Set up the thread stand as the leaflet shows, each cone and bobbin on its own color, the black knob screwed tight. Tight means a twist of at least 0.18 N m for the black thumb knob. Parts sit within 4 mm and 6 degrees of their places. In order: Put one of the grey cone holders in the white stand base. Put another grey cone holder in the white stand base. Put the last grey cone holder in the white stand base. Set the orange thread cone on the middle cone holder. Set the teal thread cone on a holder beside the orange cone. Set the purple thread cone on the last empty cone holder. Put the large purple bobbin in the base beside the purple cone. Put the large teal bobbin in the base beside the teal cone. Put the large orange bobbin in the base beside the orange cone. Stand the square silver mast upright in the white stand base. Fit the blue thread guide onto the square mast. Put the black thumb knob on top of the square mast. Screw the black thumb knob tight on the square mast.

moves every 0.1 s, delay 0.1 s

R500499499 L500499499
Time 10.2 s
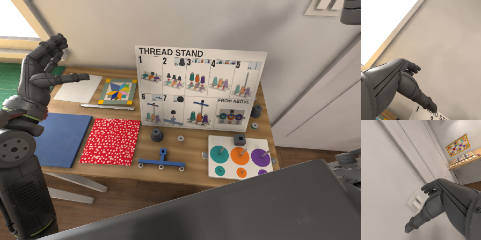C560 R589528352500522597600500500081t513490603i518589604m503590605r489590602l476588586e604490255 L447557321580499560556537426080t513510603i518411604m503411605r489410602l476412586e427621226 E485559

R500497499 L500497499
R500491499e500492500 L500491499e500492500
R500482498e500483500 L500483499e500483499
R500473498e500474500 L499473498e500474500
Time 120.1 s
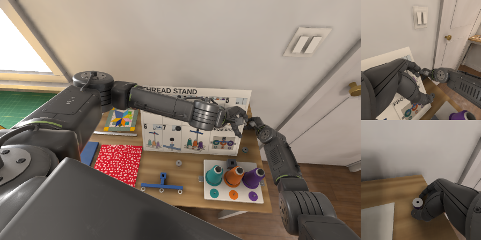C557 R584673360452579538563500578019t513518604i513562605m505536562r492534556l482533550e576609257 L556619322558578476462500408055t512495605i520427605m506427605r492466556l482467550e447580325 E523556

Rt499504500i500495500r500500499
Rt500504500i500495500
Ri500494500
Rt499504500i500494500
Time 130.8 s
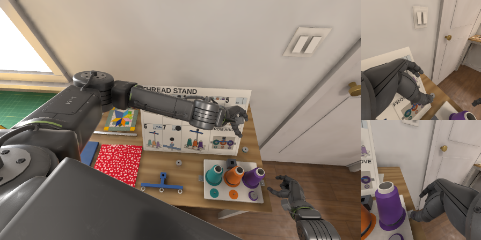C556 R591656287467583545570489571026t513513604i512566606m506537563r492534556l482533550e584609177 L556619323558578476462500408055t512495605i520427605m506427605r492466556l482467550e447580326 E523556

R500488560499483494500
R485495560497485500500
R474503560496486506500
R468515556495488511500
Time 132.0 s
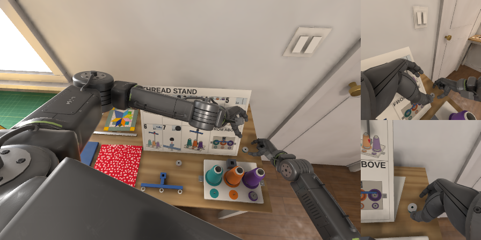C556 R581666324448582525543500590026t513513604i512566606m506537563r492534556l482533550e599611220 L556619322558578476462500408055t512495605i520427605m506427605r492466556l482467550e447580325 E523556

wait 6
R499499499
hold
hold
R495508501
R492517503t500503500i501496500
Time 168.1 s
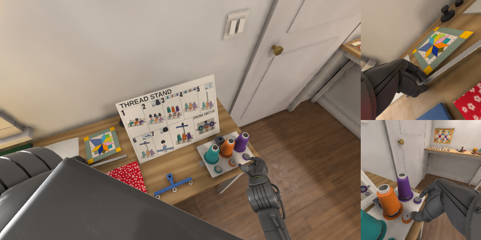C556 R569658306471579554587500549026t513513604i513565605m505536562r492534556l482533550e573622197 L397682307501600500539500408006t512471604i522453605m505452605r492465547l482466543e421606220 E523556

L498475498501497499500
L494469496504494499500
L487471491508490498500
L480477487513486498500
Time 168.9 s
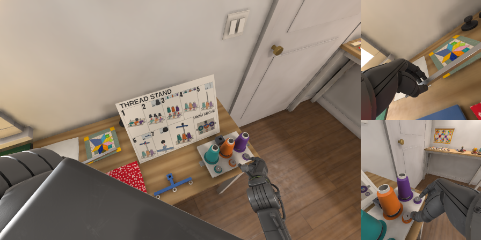C556 R569658306471579554587500549026t513513604i513565605m505536562r492534556l482533550e573622197 L390670303503599516555512417006t513471604i522453605m505452605r492465547l482466543e426603212 E523556

L503477495507476493500e535512494
L515471500502476491500e531511498
L526465505498476490500e523510501
L532461508495476489500e512508505
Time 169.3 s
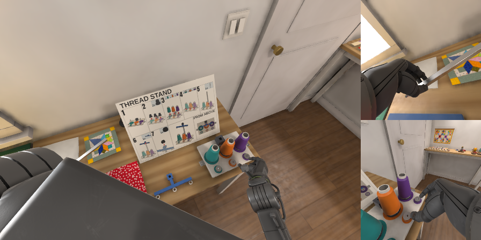C556 R569658306471579554587500549026t513513604i513565605m505536562r492534556l482533550e573622197 L389664301504596526574515434006t513471604i522453605m505452605r492465547l482466543e436606209 E523556

L538459511492477488500t505475489i495515494r499499499l500499500e496505508
L539458512491479488500e480502513
L534465511492483490500e474501514
L526474508494488492500e476500513
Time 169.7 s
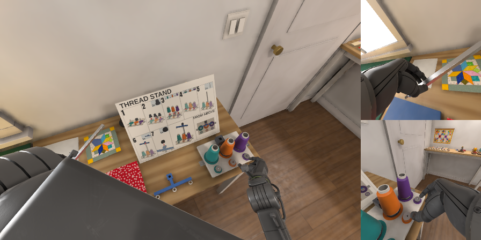C556 R569658306471579554587500549026t513513604i513565605m505536562r492534556l482533550e573622197 L401651305511597521590499456006t514471604i519452606m505453604r491464547l482465543e435608212 E523556

L520482506495492494500m500509496e480500512
L513483508497494496500e456485511
L511483509498495496500t501475488i499516493e413452515
L512487505497495496500e376412532
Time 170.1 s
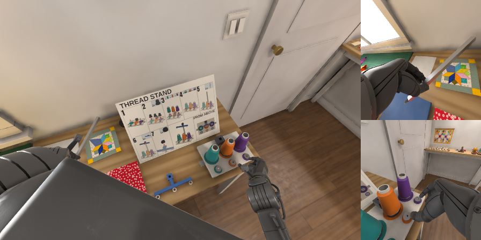C556 R569658306471579554587500549026t513513604i513565605m505536562r492534556l482533550e573622196 L406645306515597517593492464006t515471604i518451606m506454604r491464547l482465543e430608215 E523556

L515491502496495495500e379400548
L516495499495495494500e412417550
hold
L509498499
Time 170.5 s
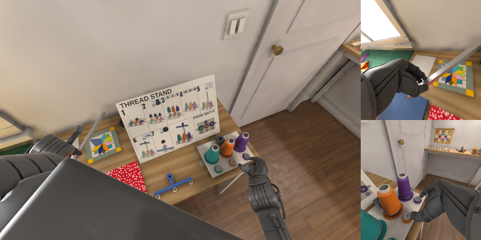C556 R569658306471579554587499549026t513513604i513565605m505536562r492534556l482533550e574622196 L411641308518597516595487470006t514471604i521452606m506452605r491464547l482465543e394580228 E523556

hold
hold
hold
hold
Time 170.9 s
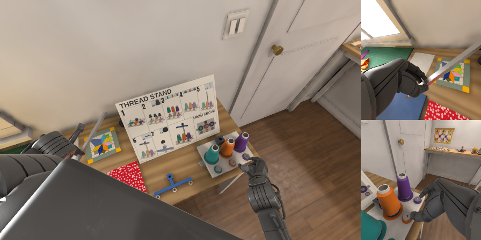C556 R569658306471579554587500549026t513513604i513565605m505536562r492534556l482533550e573622196 L412641308519597514595485472006t514471604i521452606m506452605r491464547l482465543e391578229 E523556

Lt501475489
hold
L497505504505500497500
L492514509511500494500e515513480
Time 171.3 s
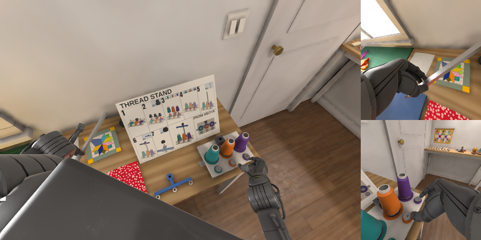C556 R569658306471579554587500549026t513513604i513565605m505536562r492534556l482533550e573622196 L412641308520597514595485472006t513471604i521453606m506452605r491464547l482465543e392578229 E523556

L486522515517500491500e528526469
L483527518522501490500e540537464
L482528519525501490500e548543466
L482529520526500491500e552545472
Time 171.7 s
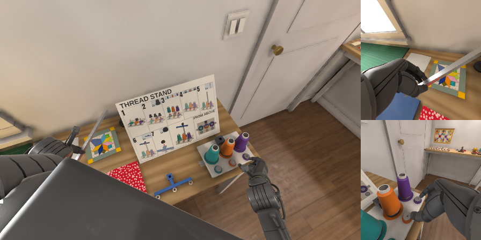C556 R569658306471579554587500549026t513513604i513565605m505536562r492534556l482533550e573622196 L408647313528591529593481469006t512471604i521453606m506452605r491464547l482465543e401587220 E523556

L484528520527500492500e547541482
L484527520527500493500e539534491
L485525519528501495500e531528498
L486523518528501496500t504475489m498511494
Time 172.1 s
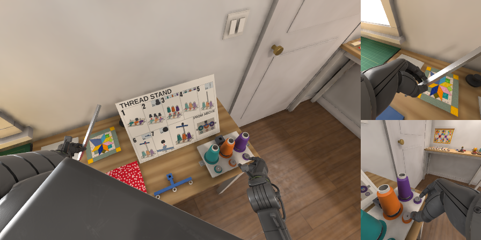C556 R569658306471579554587500549026t513513604i513565605m505536562r492534556l482533550e573622197 L404654320535579549591482464006t512471604i521453606m506452605r491464547l482465543e411596217 E523556

L488520516528502497500
L490517515528503499500
L492512513528504501500
L495508512527504503500
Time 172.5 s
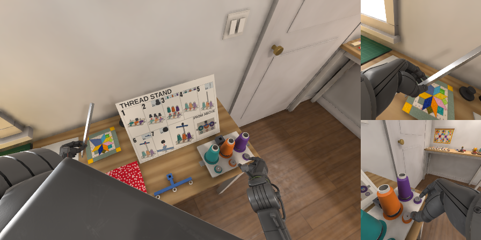C556 R569658306471579554587500549026t513513604i513565605m505536562r492534556l482533550e573622196 L400661326539561569590490458006t512471604i521453606m505452605r491464547l482465543e418603218 E523556

L498503510526505504500
L501498507525506506500
L504491504525508508500
L507485502524509510500
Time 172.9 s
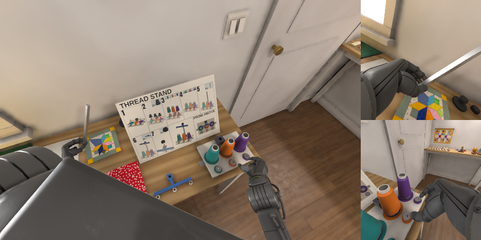C556 R569658306471579554587500549026t513513604i513565605m505536562r492534556l482533550e573622196 L399662330542539582587508452006t512471604i521453606m505452605r491464547l482465543e423610224 E523556

L511480500522511512500
L515475498521512513500
L519471496519513515500
L522468494518513515500t506475489i495515493m500512494
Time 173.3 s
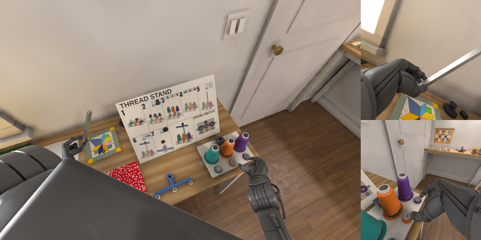C556 R569658306471579554587500549026t513513604i513565605m505536562r492534556l482533550e573622196 L402655330547525584579530447006t512471604i521453605m505451605r491464547l482465543e424612226 E523556

L525465493517514516500
L527463493517514516500
L530461493516515517500i502513494m498510495
L532460493516515518500
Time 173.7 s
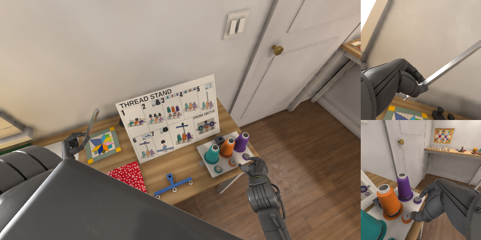C556 R569658306471579554587500549026t513513604i513565605m505536562r492534556l482533550e573622196 L408646329554520582566549444006t513472604i514453605m506453604r491464547l482465543e424611224 E523556

L535459494515515518500t503474488m499509496
L537459495515515518500
L539459496515515518500e494493493
L541459497515515518500e494493495
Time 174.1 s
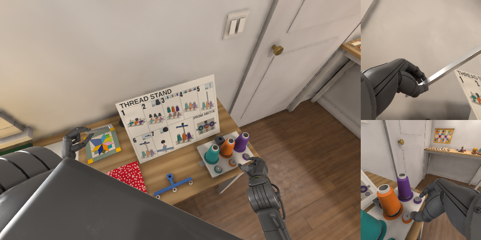C556 R569658306471579554587500549026t513513604i513565605m505536562r492534556l482533550e573622196 L419634327562519576546569444006t513471604i520453605m506452605r491464547l482465543e422608221 E523556

L543459498515515518500m498512494
L545460499515514518500e495495499
L547461500515514518500e495498502
L549462501515514518500e494499505
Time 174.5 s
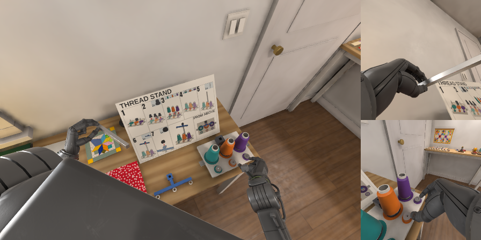C556 R569658306471579554587500549026t513513604i513565605m505536562r492534556l482533550e573622196 L433621326570521568521585452006t511471604i520454605m506451606r491464547l482465543e420606220 E523556

L551463503516514518500t506475489m499514493
L552465504516513518500
L542473504513510514500
L527483502
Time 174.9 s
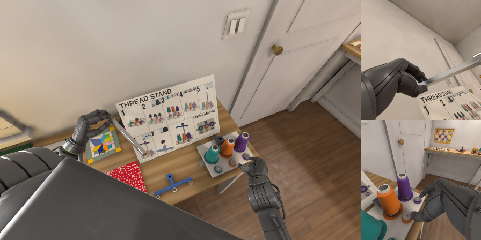C556 R569658306471579554587500549026t513513604i513565605m505536562r492534556l482533550e573622196 L448610327575525561497594465006t511471604i520454605m507451606r491464547l482465543e417606223 E523556

Lt507474489
L504496500
L501498500501501500500
hold
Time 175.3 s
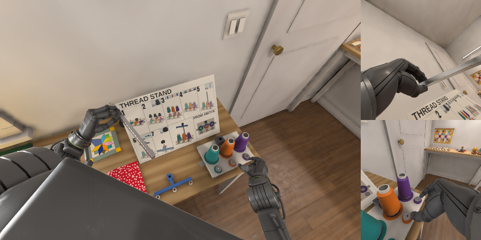C556 R569658306471579554587500549026t513513604i513565605m505536562r492534556l482533550e573622196 L453607327576526560491595470006t512471604i520454605m507451606r491464547l482465543e416606224 E523556

hold
L517491502505504505500
L533483505510507510500
L548476508515510514500t507474488m497514492
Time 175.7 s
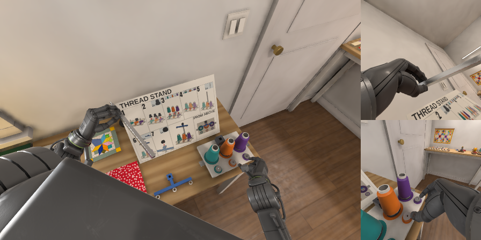C556 R569658306471579554587500549026t513513604i513565605m505536562r492534556l482533550e573622196 L454607327576526559490595472006t512471604i520454605m507451606r491464547l482465543e416606225 E523556

L555475509517510516500
L558475510518511516500
L559477510519511516500
L559479511520511516500m503510495e493508551
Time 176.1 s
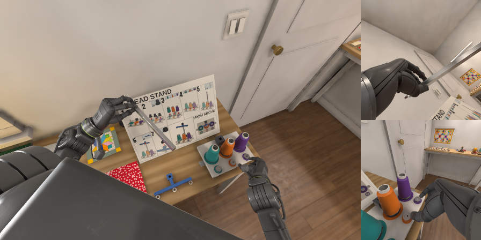C556 R569658306471579554587500549026t513513604i513565605m505536562r492534556l482533550e573622196 L471599330578529555471595491006t515472605i520453605m501454604r491464547l482465543e411608237 E523556

L559482511521510515500e496508555
L559484511522510515500t502474488e499507558
L558487510522510514500
L557489510522509514500
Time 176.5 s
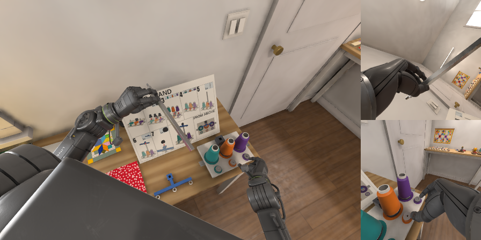C556 R569658306471579554587500549026t513513604i513565605m505536562r492534556l482533550e573622196 L487594334580529553459590512006t515472605i521453605m503453604r491464547l482465543e411610249 E523556

L556491510522509513500
L556493509523509512500t501474488m501510495
L555495508523510511500
L553498506524510511500
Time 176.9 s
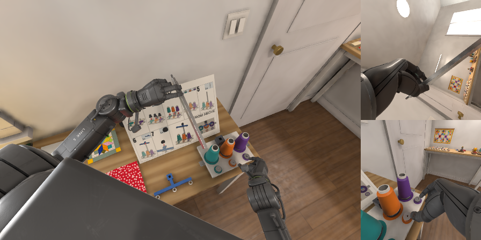C556 R569658306471579553587500549026t513513604i513565605m505536562r492534556l482533550e573622196 L504591337581528552449578536006t515472604i521453605m504453604r491464547l482465543e412610268 E523556

L551500505524510511500
L549502504524510510500
L548504502524510509500e533501539
L546505501524510508500t501474488e535502534
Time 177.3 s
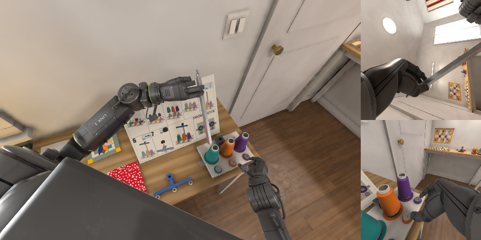C556 R568658306471579553587500549026t513513604i513565605m505536562r492534556l482533550e573622196 L520591339583525550447561559006t514472604i521453605m505452605r491464547l482465543e419610283 E523556

L544507500525510508500e535501530
L542508499525510508500
L539510498525510507500
L537511498525510507500
